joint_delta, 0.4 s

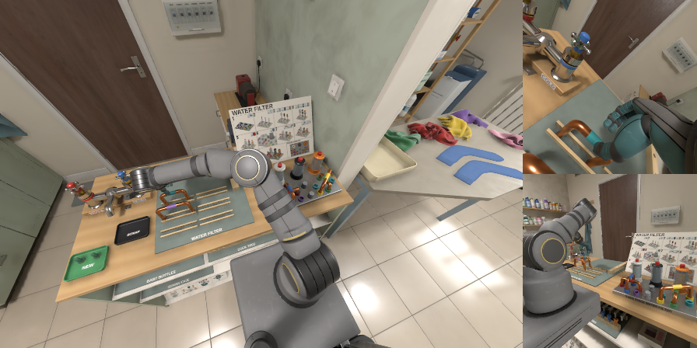R joints -9 58 62 79 -90 67 87, 504 359 968, 0 0 -100, 100 -1 0, 27, tips 13 19 104, 18 59 105, 4 59 105. Torso joints 579. Base. Head -19 51. Camera 12 135 1545, 60 -20 -78, -32 -95 0

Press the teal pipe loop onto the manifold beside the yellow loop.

R498510485512486482517499t500500500i500501500m500500500 B500500500
